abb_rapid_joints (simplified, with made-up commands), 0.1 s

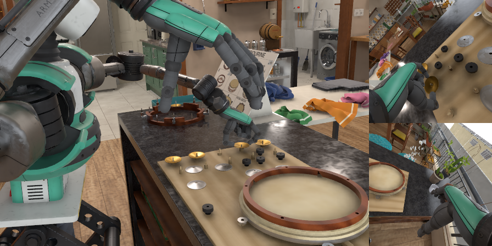R joints 99 104 -41 129 96 -102 41, 302 -394 328, 5 -2 -100, 96 -29 5, 96, tips 15 -12 123, 21 106 124, 4 106 125, -13 107 122, -28 104 102. L joints 92 54 -97 110 52 -62 63, 539 165 24, 0 0 -100, -100 6 0, 26, tips 16 -18 107, 16 -75 108, 6 -44 65, -10 -41 58, -21 -41 52. Torso joints 278. Base. Camera 193 -840 444, 16 94 -30, 98 -19 -6
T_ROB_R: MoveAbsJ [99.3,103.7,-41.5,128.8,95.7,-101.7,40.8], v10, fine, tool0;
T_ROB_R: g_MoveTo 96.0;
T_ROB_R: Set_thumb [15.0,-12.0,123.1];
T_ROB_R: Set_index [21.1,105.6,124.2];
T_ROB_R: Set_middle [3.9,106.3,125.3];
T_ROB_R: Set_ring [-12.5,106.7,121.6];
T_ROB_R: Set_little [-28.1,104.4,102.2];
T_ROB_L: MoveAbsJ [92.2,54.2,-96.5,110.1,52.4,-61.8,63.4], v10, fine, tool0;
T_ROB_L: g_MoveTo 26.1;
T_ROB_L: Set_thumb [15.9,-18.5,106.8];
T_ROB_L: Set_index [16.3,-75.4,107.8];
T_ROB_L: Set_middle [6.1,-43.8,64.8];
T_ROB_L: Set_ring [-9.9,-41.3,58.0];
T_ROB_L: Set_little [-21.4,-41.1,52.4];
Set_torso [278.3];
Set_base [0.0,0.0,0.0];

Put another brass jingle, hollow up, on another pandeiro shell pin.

T_ROB_L: MoveAbsJ [93.0,54.6,-95.7,110.5,53.8,-62.9,62.7], v60, fine, tool0;
T_ROB_L: g_MoveTo 11.2;
T_ROB_L: Set_thumb [16.5,-24.5,105.6];
T_ROB_L: Set_index [17.3,-69.1,106.1];
T_ROB_L: Set_middle [6.0,-43.8,63.8];
T_ROB_L: Set_ring [-10.2,-42.0,57.0];
T_ROB_L: Set_little [-21.1,-41.4,51.6];
Set_base [0.1,-0.1,0.0];
